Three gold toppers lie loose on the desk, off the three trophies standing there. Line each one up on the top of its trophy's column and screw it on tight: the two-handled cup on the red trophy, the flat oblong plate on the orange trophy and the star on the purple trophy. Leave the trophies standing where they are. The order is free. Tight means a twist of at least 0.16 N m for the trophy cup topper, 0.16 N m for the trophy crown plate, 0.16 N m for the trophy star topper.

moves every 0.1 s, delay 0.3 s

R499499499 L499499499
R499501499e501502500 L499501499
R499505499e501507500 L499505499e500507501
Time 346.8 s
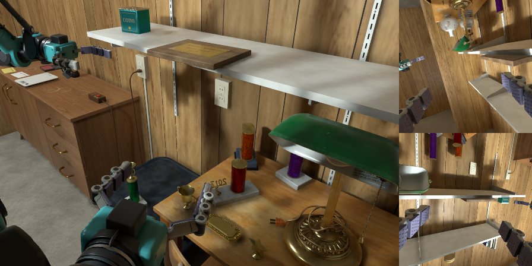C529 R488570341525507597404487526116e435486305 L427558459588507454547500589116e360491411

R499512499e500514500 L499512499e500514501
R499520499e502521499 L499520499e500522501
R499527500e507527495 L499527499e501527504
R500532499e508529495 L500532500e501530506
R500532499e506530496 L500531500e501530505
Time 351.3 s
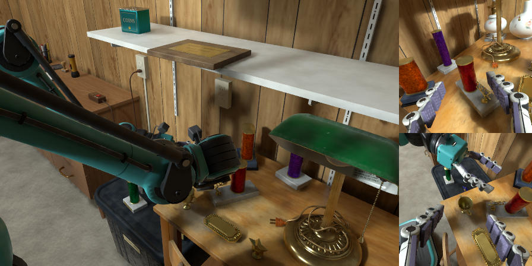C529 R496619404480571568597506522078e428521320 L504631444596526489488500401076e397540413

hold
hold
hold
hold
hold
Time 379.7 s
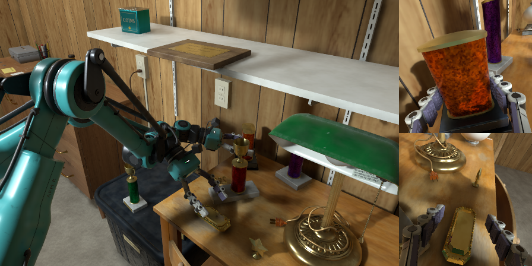C529 R510648411561557445433500426076e443547375 L546647487597521490490500401072e418581434

R499504500
R499511501
R498516501
R498518502
R497518502
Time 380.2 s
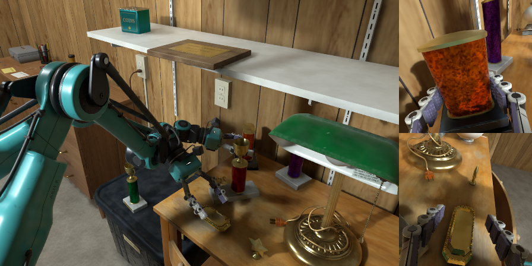C529 R510650411559557443431500428076e443548376 L546647487597521490490500401072e418581434

R497516501
R498510500
hold
hold
R500499500
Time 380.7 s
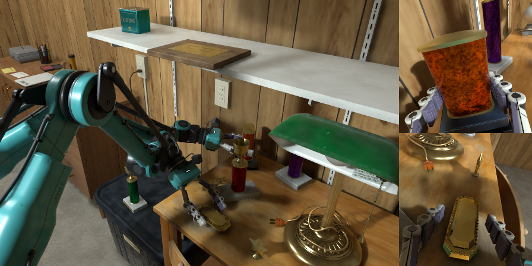C529 R509658412559557443431500428076e444553380 L546647487597521490490500401072e418581434

R500499500500500500460
R500499500500500500460
R499498499500500500460
R499498499500500500463
hold
hold
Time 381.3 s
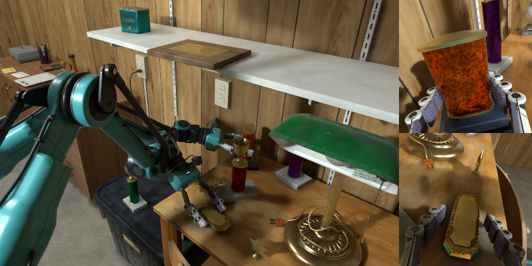C529 R509659412559557443431500428062e445554381 L546647487597521490490500401072e418581434

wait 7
R499498500
hold
hold
hold
R500487499
R500475501501498501500
R501460506504491504500
R500450512506482507500
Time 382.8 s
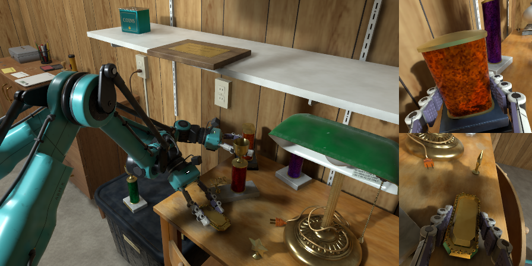C529 R508658412559557443431500428048e444554381 L546647487597521490490500401072e418581434

R497446519506471509500
R493448525506462509500
R488454530504456506500
R484460533502454502500
R484464537501453497500
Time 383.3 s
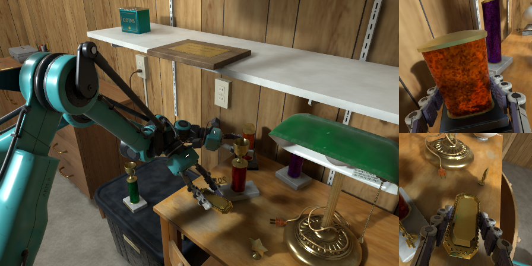C529 R509643416563564457444499417048e439541368 L546647487597521490490500401072e418581434

R486466541500453494500
R494466547501456491500
R503467552503461489500
R515471555504470489500
R524477556504479491500
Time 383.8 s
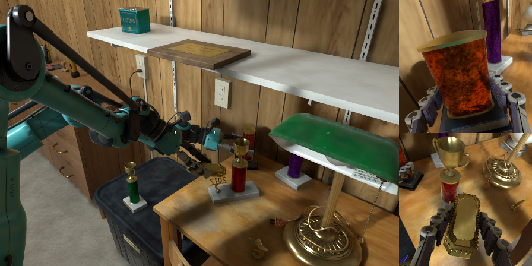C529 R503626431574567504506500400048e430527347 L546647487597521490490500401072e418581434

R531484555503488494500
R536489553502495496500
R540494551501500498500
R542497550501503499500
R544500549501505500500
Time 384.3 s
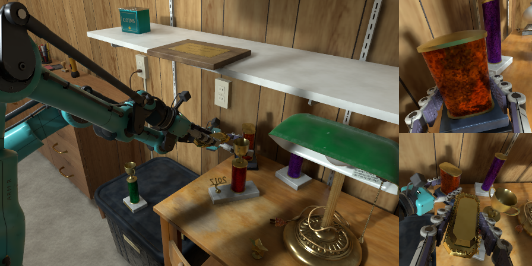C529 R510616453574557537545500411048e431527347 L546647487597521490490500401072e418581434

R544501547500507501500
R544503544500507501500
R542504539500507501500
R537505529
R529505519500503500500
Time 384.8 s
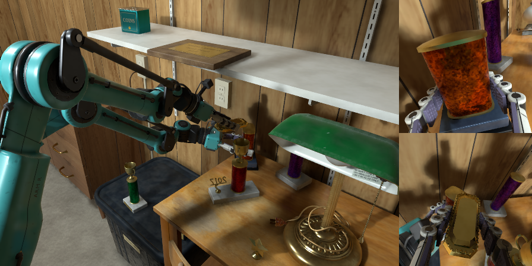C529 R527615475575557534541500409048e440538364 L546647487597521490490500400072e418581434

R518503510
hold
hold
hold
hold
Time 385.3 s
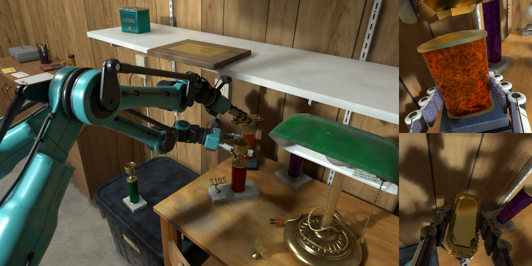C529 R542617487577558528534500406048e448551376 L546647487597521490490500401072e418581433

R501501499
R501504499
R501505499
R500505500
R500504499
R499504499
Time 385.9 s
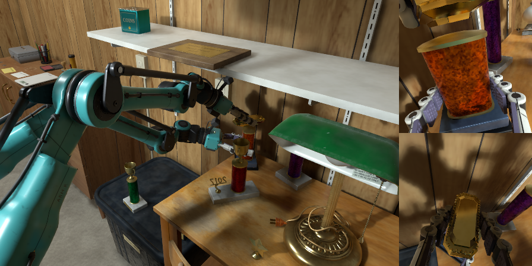C529 R543618487577558528534500406048e449552377 L546647487597521490490500401072e418581434

R499502500500504500500
R500502500500508501500
R500502501501511501500
R500502501501511501500
hold
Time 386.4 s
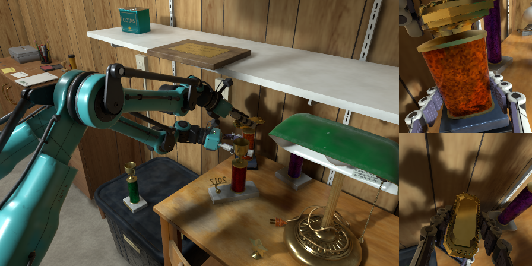C529 R543620487578557527534499406048e449553378 L546647487597520490490500400072e418581434

R500502500
hold
hold
R500502500501501501523
hold
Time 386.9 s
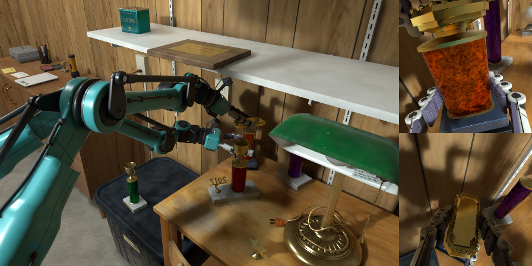C529 R543620487580557518522499402048e449558382 L546647487597520490490500401072e418581434

hold
R500498499500500500500
hold
hold
R499493499501500497500
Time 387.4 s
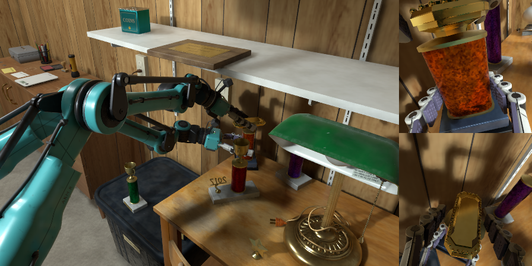C529 R543621488580558517521500402072e449559382 L546647487597520490490500401072e418581434

R498485498502500492500
R497479498503500489500
R497478498503500488500
R500482496502492491500
R504490489502477495500
R506495479501472497460
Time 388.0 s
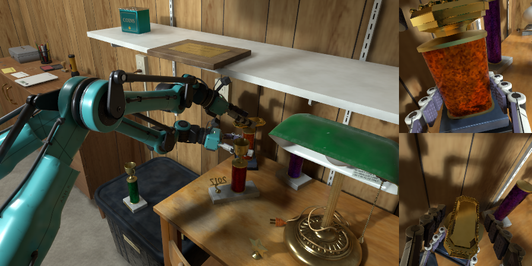C529 R542618488584552518521500402072e448557381 L546647487597520490490500401072e418581434

R503496470501479499460
R499497466501490499460
R497499466500496500460
R497501472500499500460
R498501482500500500470
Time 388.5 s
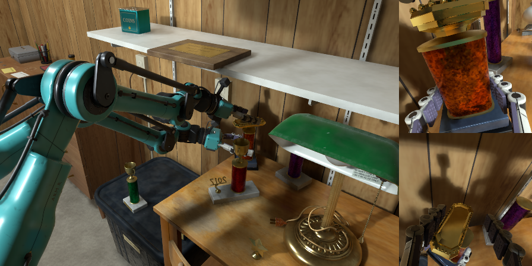C529 R544614482580544540544500410070e448545370 L546647487597520490490500401072e418581434

hold
hold
R500501499
R500507499
R499513500
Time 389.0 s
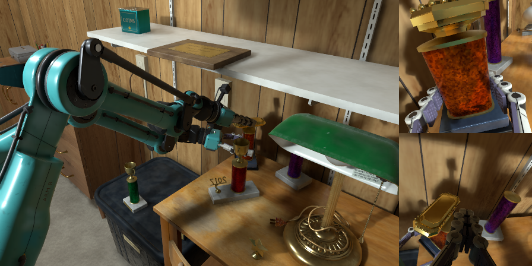C529 R543614472579543543548500412000e446540364 L546647487597520490490500401072e418581434

R497516501
R491514504
R484508508
R477502515
R472499523
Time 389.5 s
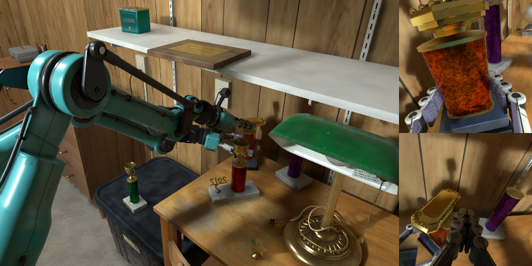C529 R543618472579543543547500412000e447541365 L546647487597520490490500401072e418581434

R473498532
R480498540
R492498543
R505498543
R519498537
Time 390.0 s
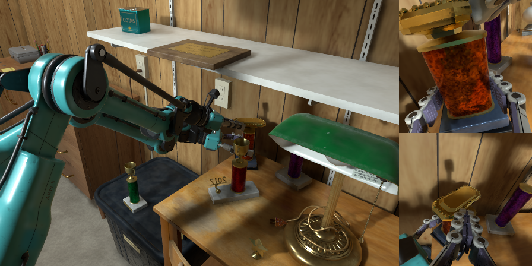C529 R534621480579544543547500412000e445543370 L546647487597520490490500401072e418581434

R530498530
R538499519
R543499507
R543498492
R540497479
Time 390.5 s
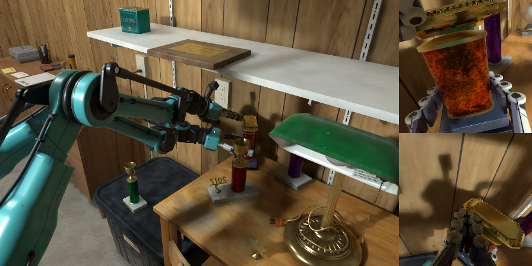C529 R537621497579544542547500412000e447554380 L546647487597521490490500401072e418581434

R532498468
R523498459500500500500
R509499455
R496498454
R482499459
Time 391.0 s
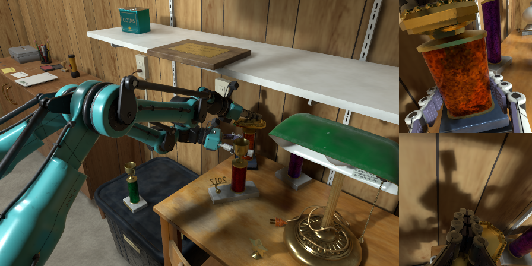C529 R554621495579544543547500412000e454558379 L546647487597521490490500401072e418581434

R470499466
R462499477
R456498489
R456498503
R458498517
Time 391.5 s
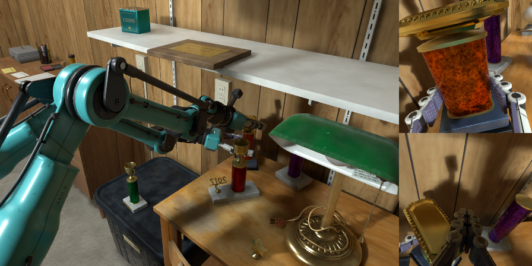C529 R552621477579544543547500412000e452547370 L546647487597520490490500401072e418581434

R466498529
R476498538
R489498542
R502498543
R515499539
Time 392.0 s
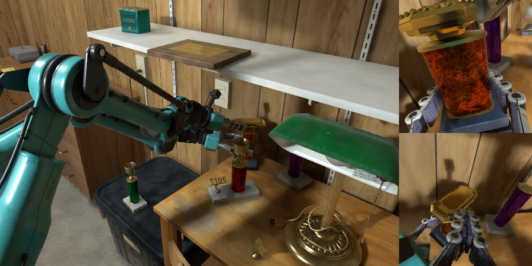C529 R535621479579544542547500412000e445543369 L546647487597521490490500401072e418581434

R527499533
R531498523
R529498511
R521498503
hold
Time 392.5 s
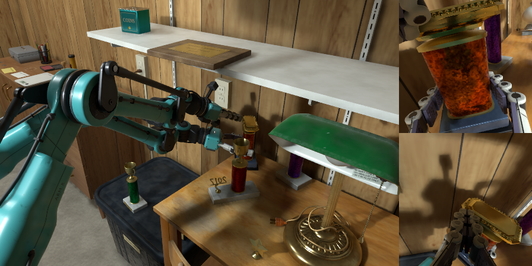C529 R536621496579544542547500412000e447554379 L546647487597521490490500401072e418581434

hold
hold
hold
hold
hold
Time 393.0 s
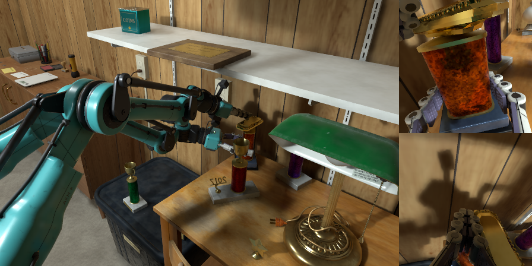C529 R544621500579544542547500412000e450559382 L546647487597521490490500401072e418581434

R501498498
hold
hold
hold
R500498498
hold
